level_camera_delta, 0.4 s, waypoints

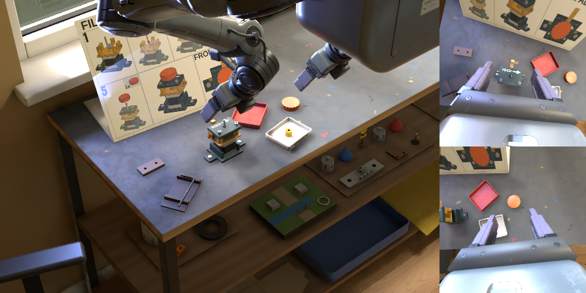R 198 1023 1424, -36 85 40, 74 0 67, 67. L -14 1019 1307, -35 82 46, 80 0 61, 82. Base. Camera 1148, -1 66 76, 100 2 0

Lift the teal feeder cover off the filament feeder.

R500500500 L500540501500500499500 B500500500
